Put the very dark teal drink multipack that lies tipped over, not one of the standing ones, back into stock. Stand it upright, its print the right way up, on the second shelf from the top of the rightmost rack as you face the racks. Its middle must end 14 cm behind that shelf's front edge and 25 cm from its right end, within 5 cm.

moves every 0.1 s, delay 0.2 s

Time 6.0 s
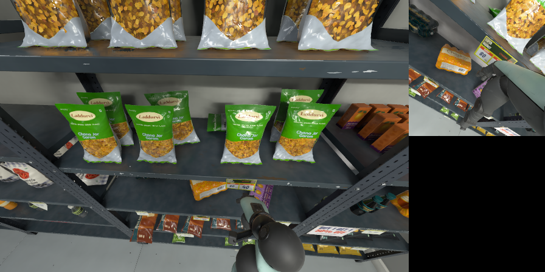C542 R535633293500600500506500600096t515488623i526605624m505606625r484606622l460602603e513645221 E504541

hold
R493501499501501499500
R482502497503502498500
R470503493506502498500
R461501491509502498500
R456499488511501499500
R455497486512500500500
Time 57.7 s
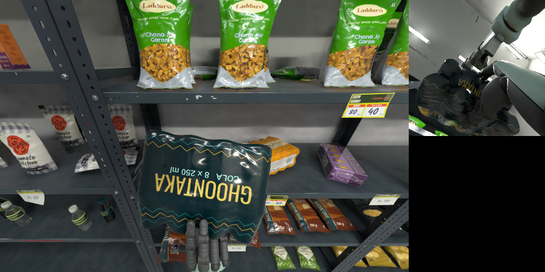C529 R498563290500412548501452412095t512489623i525600626m505598626r488543555l472540551e502653215 E500528

hold
hold
R500491502
R500488502e501491507
R500484502e501486507
R500481502e501483507
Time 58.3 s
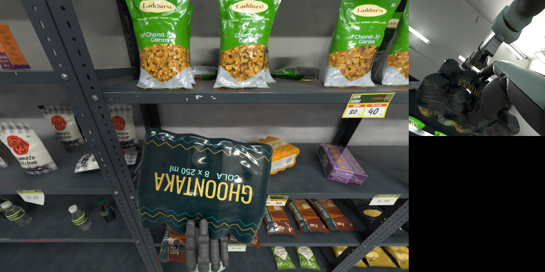C529 R498563290500412548501452412095t512489623i525600626m505598626r488543555l472540551e501653216 E500528

R500479503e501481507
R500476503504500499500e501478507
R500474502e501476507
R500471502504500499500e501476507
R500468502e500476508
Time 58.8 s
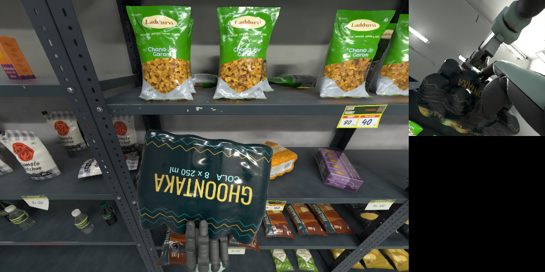C529 R498563290500412547501453412095t512489623i525600626m505598626r488543555l472540551e502654216 E500528

R500469503504500499500e500476507
R500471503e500476506
R500472503e500477505
R500474502e500478504
R500474502e500478504
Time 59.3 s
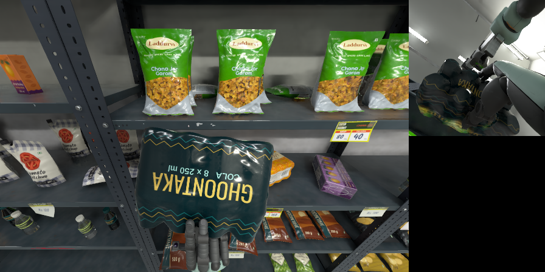C529 R498562290500411546501454411095t512489623i525600626m505598626r488543555l472540551e502654217 E500528

R500473503e500478504
R500474503e500478504
R500473503e500478504
R500474502e500478504
R500472502e500478504
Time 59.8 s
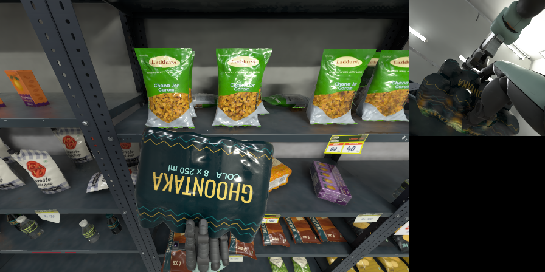C529 R498562290500411546501454411095t512489623i525600626m505598626r488543555l472540551e502654217 E500528

R500473503e500478504
R500474503e500478504
R500475503e500478504
R500474502e500478504
R500472502e500478504
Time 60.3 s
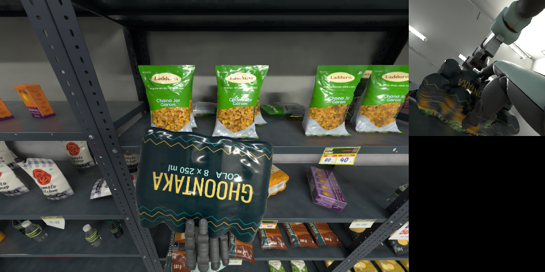C529 R498562290500411546501454411095t512489623i525600626m505598626r488543555l472540551e502654217 E500528

R500472502e500478504
R500473502e500478504
R500474503e500478504
R500475503e500478504
R500473503e500478504
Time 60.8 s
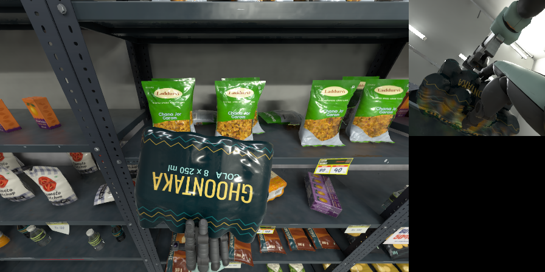C529 R498561290500411546501454411095t512489623i525600626m505598626r488543555l472540551e502654217 E500528

R500473502e500478504
R500472502e500478504
R500473502e500478504
R500473502e500478504
R500474502e500478504
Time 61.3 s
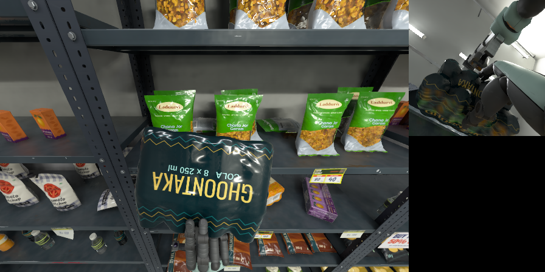C529 R498561290500411546501454411095t512489623i525600626m505598626r488543555l472540551e502653217 E500528

R500474503e500478504
R500474503e500478504
R500472502e500478504
R500473502e500478504
R500474502e500478504
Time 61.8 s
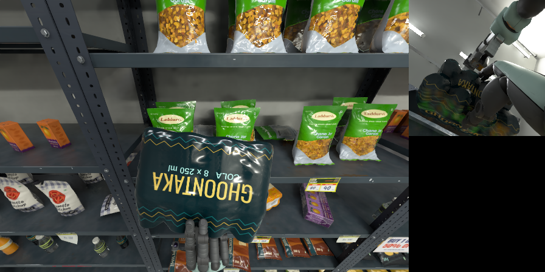C529 R498562290500411546501454411095t512489623i525600626m505598626r488543555l472540551e502654217 E500528

R500473503e500478504
R500473502e500478504
R500473502e500478504
R500473502e500478504
R500474502e500478504
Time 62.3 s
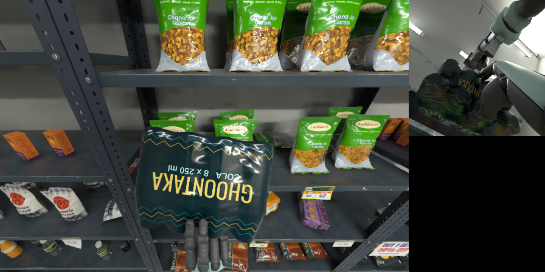C529 R498562290500411546501454411095t512489623i525600626m505598626r488543555l472540551e502653217 E500528

R500477503e500478503
R500480503e500479502
R500483502e500485503
R500486502e500492501
Re500496501
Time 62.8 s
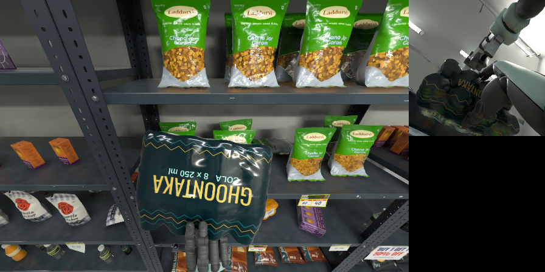C529 R498563290500411546501454411095t512489623i525600626m505598626r488543555l472540551e502653216 E500528

hold
hold
hold
hold
hold
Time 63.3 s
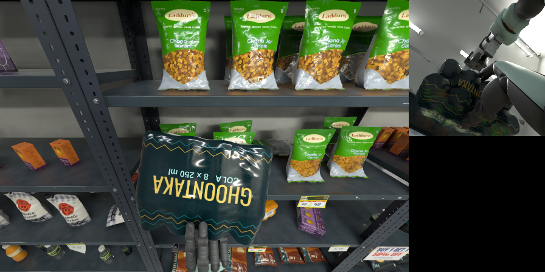C529 R498563290500411546501454411095t512489623i525600626m505598626r488543555l472540551e502653216 E500528

B500498500
B500494500
R501492502 B500490500
B501486500
B501482500
B501478500
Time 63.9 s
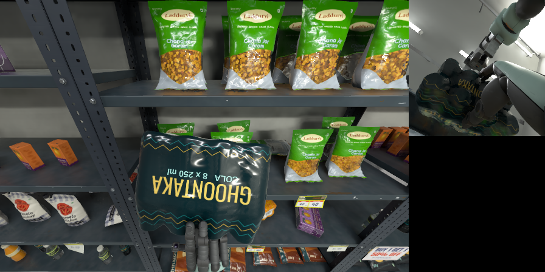C529 R498563290500411546501454411095t513489623i525600626m505598626r488543555l472540551e501653216 E500528

B500474500
B500470500
B501466500
B502463500
B501459500
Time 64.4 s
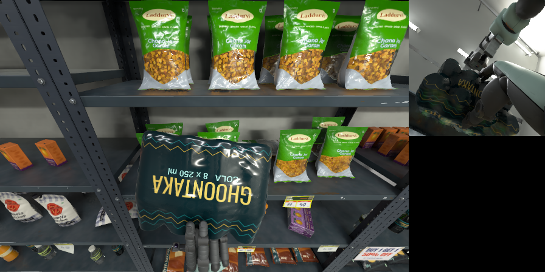C529 R498563290500411546501454411095t513489623i525600626m505598626r488543555l472540551e502653216 E500528

B501456500
B501453500
R500493502 B502450499
B502447499
B502444500
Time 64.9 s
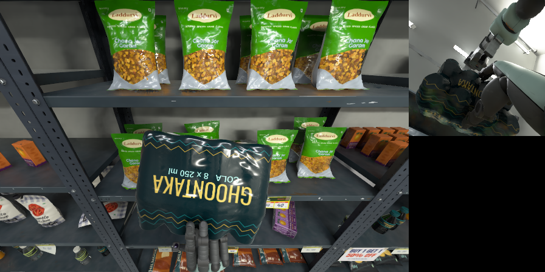C529 R498563290500411546501454411095t513489623i525600626m505598626r488543555l472540551e499653216 E500528

B501441500
B501439500
B502437500
B502435500
B502433500
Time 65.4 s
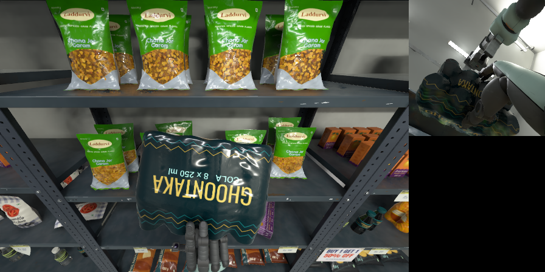C529 R498563290500411546501454411095t513489623i525600626m505598626r488543555l472540551e498653216 E500528

B502431500
B502430500
B502429500
B502428499
B502427499
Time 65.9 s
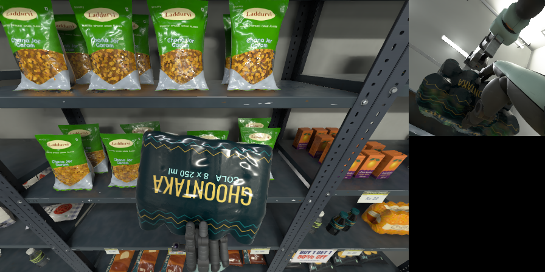C529 R498563290500411546501454411095t513489623i525600626m505598626r488543555l472540551e498653216 E500528

B502427500
B503427500
B503426500
B502426500
B502427500
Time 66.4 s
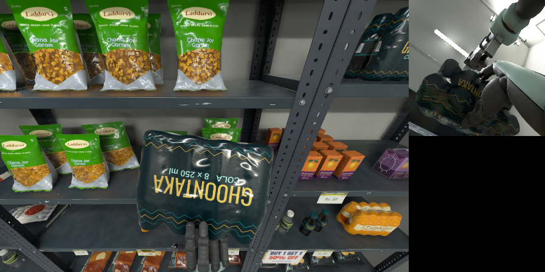C529 R498563290500411546501454411095t513489623i525600626m505598626r488543555l472540551e498653216 E500528

B502428500
B502429500
B502429500
B502431499
B502432499
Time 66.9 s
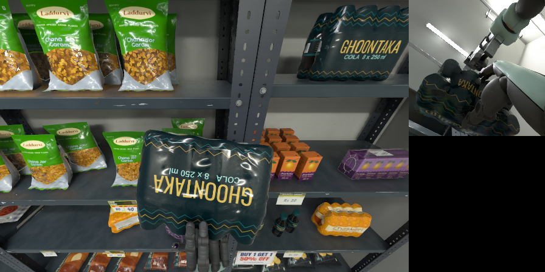C529 R498563290500411546501454411095t512489623i525600626m505598626r488543555l472540551e498653216 E500528

B502434500
B502436500
B502438500
B501441500
B501443500
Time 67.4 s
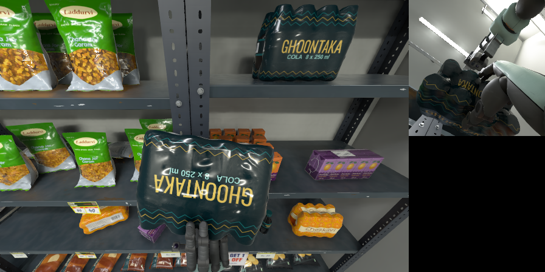C529 R498563290500411546501454411095t512489623i525600626m505598626r488543555l472540551e498653216 E500528

B502446500
B502449500
B501452500
B501455500
B501458500
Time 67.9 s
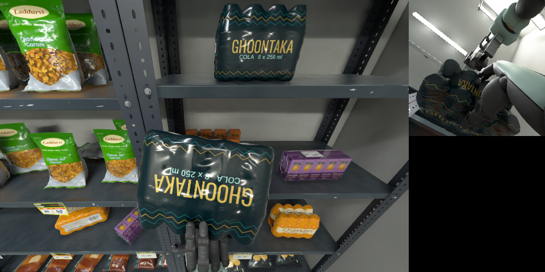C529 R498563290500411546501454411095t512489623i525600626m505598626r488543555l472540551e502653216 E500528

B501461500
B501465500
B501468500
B501472499
B501477499
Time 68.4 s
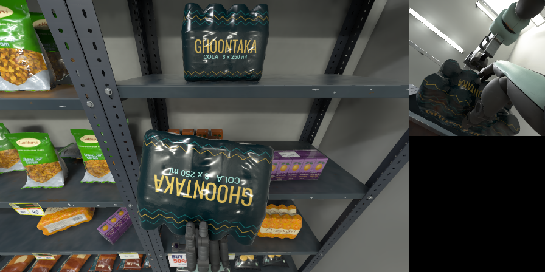C529 R498563290500411546501454411095t512489623i525600626m505598626r488543555l472540551e500653216 E500528

B501481500
B500484501
B500488500
B500493500
hold
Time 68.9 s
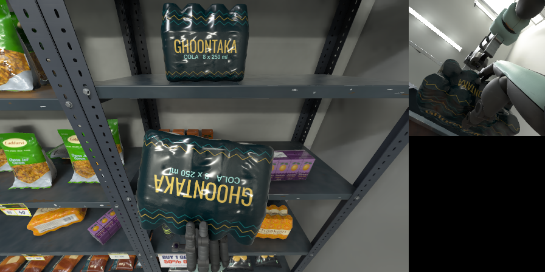C529 R498563290500411546501454411095t512489623i525600626m505598626r488543555l472540551e501653216 E500528

hold
hold
R500491502
R501486502e500491503
R501480502e500484503
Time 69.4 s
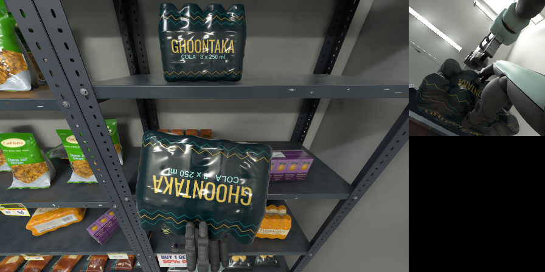C529 R498563290500411546501454411095t512489623i525600626m505598626r488543555l472540551e502653216 E500528

R501474502e500479504
R500470503e500478506
R500469502e500478506
R500472502e500479504
R500474502e500479504
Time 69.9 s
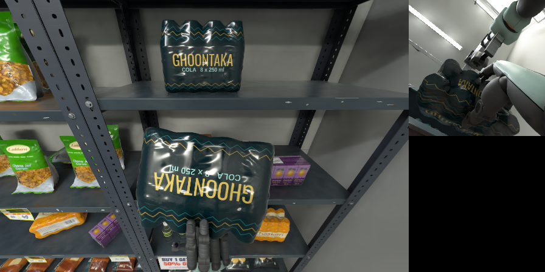C529 R498561290500411546501454411095t512489623i525600626m505598626r488543555l472540551e502654217 E500528

R500476503e500479503
R500475502e500478503
R500472502e500477504
R500472502e500477504
R500472502e500478504
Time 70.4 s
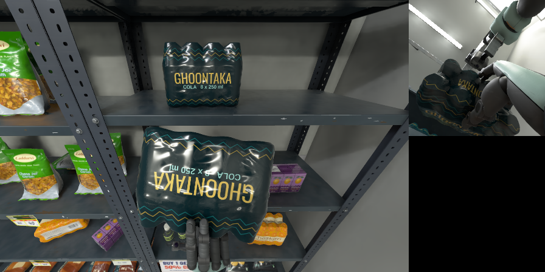C529 R498562290500411546501454411095t512489623i525600626m505598626r488543555l472540551e502654217 E500528

R500474502e500479504
R500474502e500479504
R500475502e500479504
R500475502e500479503
R500478502e500479503
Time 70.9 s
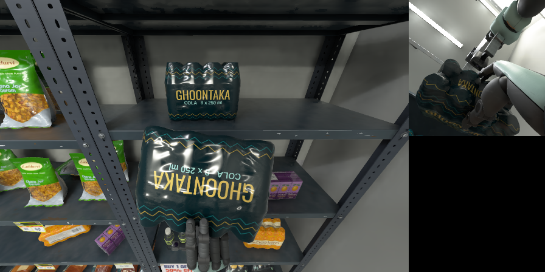C529 R498561290500411546501454411095t512489623i525600626m505598626r488543555l472540551e502654217 E500528

R500482502e500481502
hold
hold
hold
hold
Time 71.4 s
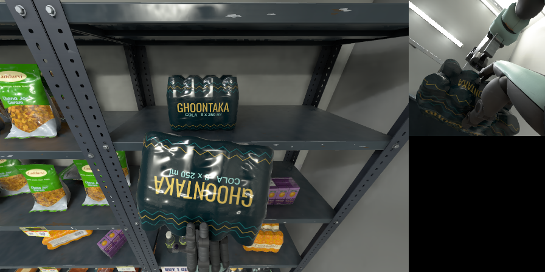C529 R498563290500411546501454411095t512489623i525600626m505598626r488543555l472540551e502653216 E500528

hold
R521488507502500499500
R542484511
R551482513501500499500
R549483511501500500500
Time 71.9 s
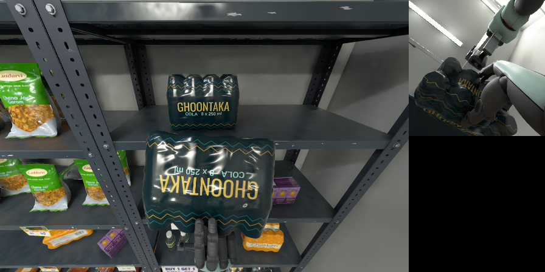C529 R504562291499412547501453412095t514489623i525600626m505598626r488543555l472540551e503653217 E500528

R548483512501500501500
R547483512501500500500
R547483512501500500500
R548483511501500500500
R548483511501500500500
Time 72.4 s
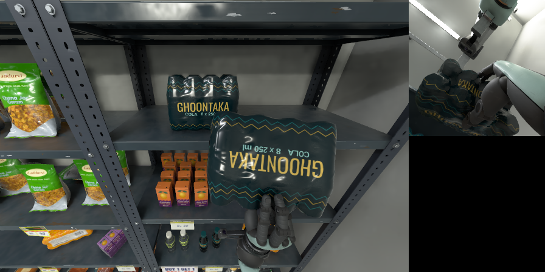C529 R531556298499413550501450413095t512489623i525600626m505598626r488543555l472540551e514648224 E500528

R548483512501500500500
R547483512501500500500
R545483512501500500500
R534487512501500500500
R521491513500500500500
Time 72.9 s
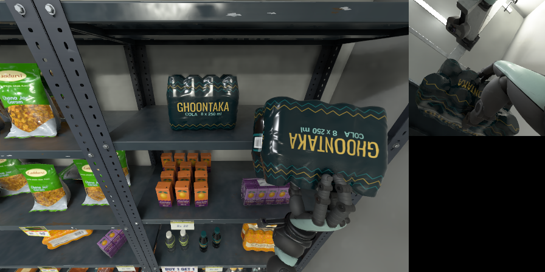C529 R558551304499415553501447415095t513489623i525600626m505598626r488543555l472540551e527640232 E500528

R508494513499500499500
R501495512499500499500
R499495511498500499500
R499494510497500499500
R500491508494500499500
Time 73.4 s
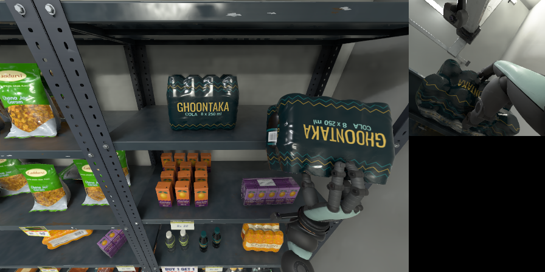C529 R566551310499419559502441419095t512489623i525599626m505598626r488543555l472540551e533635235 E500528

R500487506491500499500
R500484504488500499500
R500482503486500499500
R499482503486500499500
R499482504486500499500
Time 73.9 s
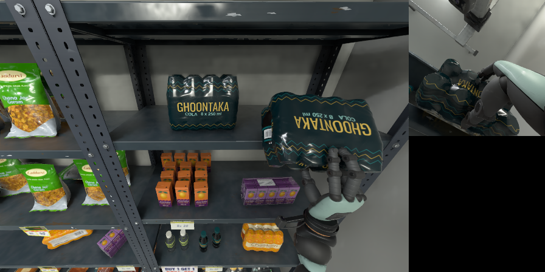C529 R566548313498434575501425434095t513489623i525599626m505597626r488543555l472540551e534638230 E500528

R500483505486500499500
R500483506486500499500
R500483506485500499500
R499484507485501499500
R498485508487504500500
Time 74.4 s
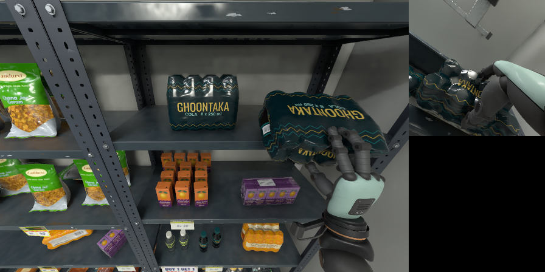C529 R566541315498461592501408461095t513489623i525599626m505597626r488543555l472540551e538639225 E500528

R496487508489507500500
R494489509491510500500
R492491509493513500500
R491493509495515500500
R490494508497517501500
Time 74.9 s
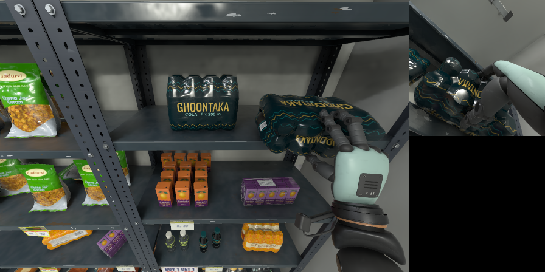C529 R565536318511487599499401487095t514489623i525599626m505597626r488543555l472540551e541636228 E500528

R489497508498517501500t501545501m500488499
R490498508498516501500
R495499505498510500500
hold
R501500502500502500500
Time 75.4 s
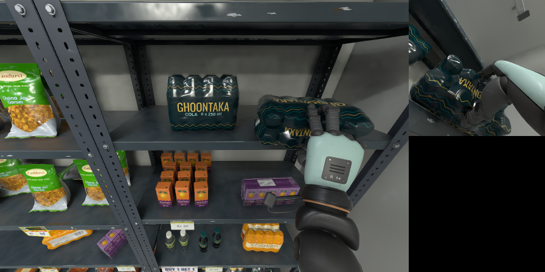C529 R561534321536496593499400496094t514489623i525599626m505596626r488543555l472540551e529635236 E500528

hold
Rt499544501
R502499502499501500500
R503495504496501501500
R504491506493501502500
